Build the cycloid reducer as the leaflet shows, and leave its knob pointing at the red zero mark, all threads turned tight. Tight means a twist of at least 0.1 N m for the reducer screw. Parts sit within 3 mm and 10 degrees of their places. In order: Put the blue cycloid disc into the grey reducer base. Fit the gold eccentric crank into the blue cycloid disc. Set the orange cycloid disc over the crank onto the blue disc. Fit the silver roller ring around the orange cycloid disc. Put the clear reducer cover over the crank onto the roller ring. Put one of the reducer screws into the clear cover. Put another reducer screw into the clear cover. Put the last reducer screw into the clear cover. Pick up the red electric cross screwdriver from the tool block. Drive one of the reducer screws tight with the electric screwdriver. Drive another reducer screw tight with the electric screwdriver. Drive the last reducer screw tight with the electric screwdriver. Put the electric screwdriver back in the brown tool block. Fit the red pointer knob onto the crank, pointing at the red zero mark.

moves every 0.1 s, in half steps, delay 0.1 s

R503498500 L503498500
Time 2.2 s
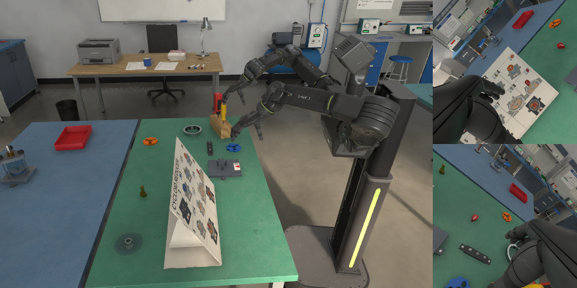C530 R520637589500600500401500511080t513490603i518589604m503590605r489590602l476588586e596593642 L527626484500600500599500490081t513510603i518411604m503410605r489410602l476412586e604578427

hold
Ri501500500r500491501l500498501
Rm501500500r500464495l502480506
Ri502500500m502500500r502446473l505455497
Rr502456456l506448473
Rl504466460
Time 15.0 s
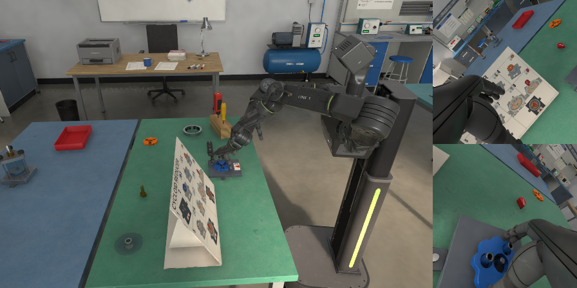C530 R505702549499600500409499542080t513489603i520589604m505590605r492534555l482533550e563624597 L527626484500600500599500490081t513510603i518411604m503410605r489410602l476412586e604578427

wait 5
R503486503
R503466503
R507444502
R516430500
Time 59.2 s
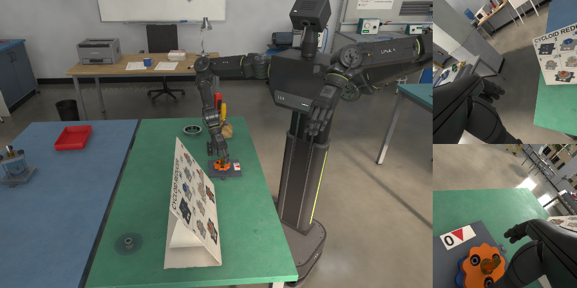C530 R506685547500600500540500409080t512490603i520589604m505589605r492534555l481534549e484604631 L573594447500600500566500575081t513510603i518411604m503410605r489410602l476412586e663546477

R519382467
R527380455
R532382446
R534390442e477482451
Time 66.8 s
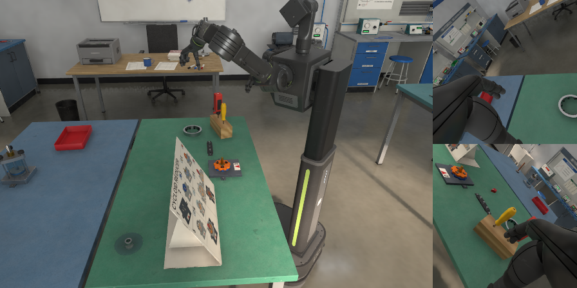C530 R555648664500600500411500455080t512490603i520589604m505589605r492534555l481534549e644597703 L465594595499600507582505443081t513511603i520411604m505410605r492466556l482468551e507553504

L388570385527474501500l500499499e499614419
L393606391528476499500e494640426
L407642414526482496500e487660445
L428676451525488492500e480678467
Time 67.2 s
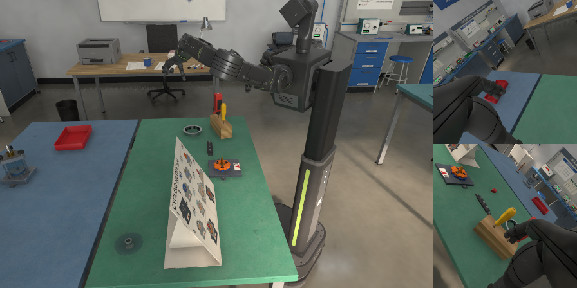C530 R555648663500600500411500455080t512490603i520589604m505589605r492534555l481534549e644597703 L447606578497598522589513456081t513511603i520411604m505410605r492466556l482467550e507574492

Re497500503 L454702492517492486500e472682498
L482714537510496481500e462680533
L508714583500502476500e453672567
L533700627493510477500e445652598
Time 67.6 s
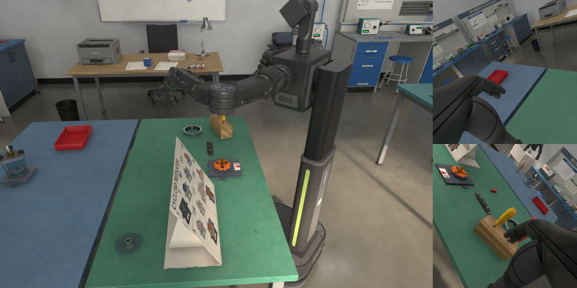C530 R555648663500600500411500455080t512490603i520589604m505589605r492534555l481534549e644597703 L439637576504595532592509462081t513511603i520411604m505410605r492466556l482467550e502602494

L556676663487520482500e440624623
L573644685481528493500e438594643
L581610692479536503500e444564652
L582580683476538512500e449538655
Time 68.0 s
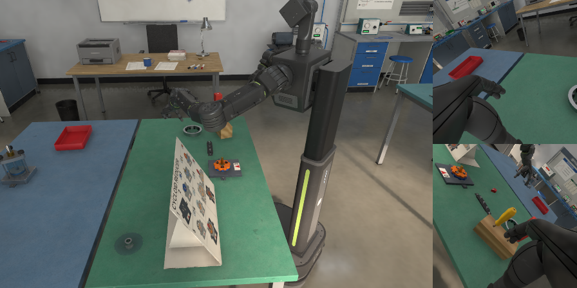C530 R555648664500600500411500455080t512490603i520589604m505589605r492534555l481534549e644597703 L447665601517596524588497452081t513511603i520411604m505410605r492466556l482467550e492620514

L576554664476538521500e458516647
L568534640477536525500e466500635
L556518613480532525500e474490617
L542510585484526524500e482484592
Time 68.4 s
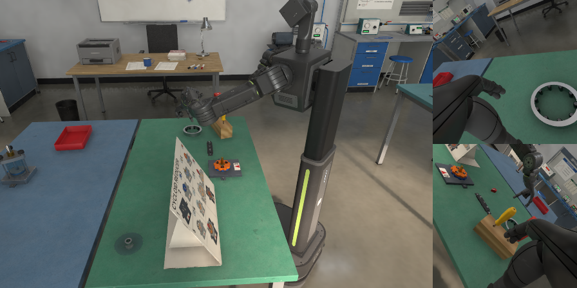C530 R555648664500600500411500455080t512490603i520589604m505589605r492534555l481534549e644597703 L457674624512599510578497437081t513511603i520411604m505410605r492466556l482467550e487622531

L528504560487518519500e488484569
L517500535493512514500e493486543
L510498518e497494524
L505498506498502504500
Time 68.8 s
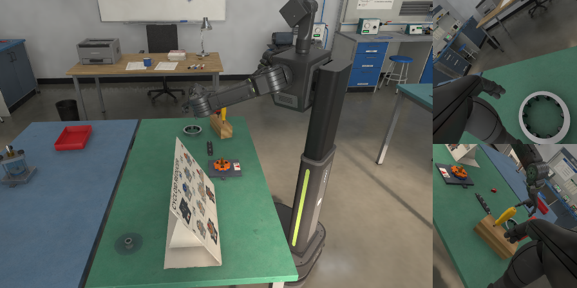C530 R555648664500600500411500455080t512490603i520589604m505589605r492534555l481534549e644597703 L462676636501600500570500428081t513511603i520411604m505410605r492466556l482467550e485619544

L503498500
hold
hold
hold
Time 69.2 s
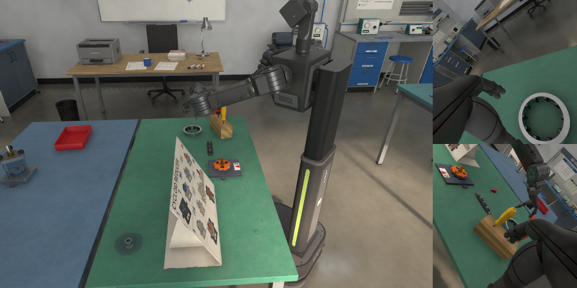C530 R555648664500600500411500455080t512490603i520589604m505589605r492534555l481534549e644597703 L462675636500600500569500428081t513511603i520411604m505410605r492466556l482467550e485619545

hold
hold
L502498496
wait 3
L496518514496500495500t500499500i500503501m500501500
L492540531492500491500t500494501i500509501m500507500
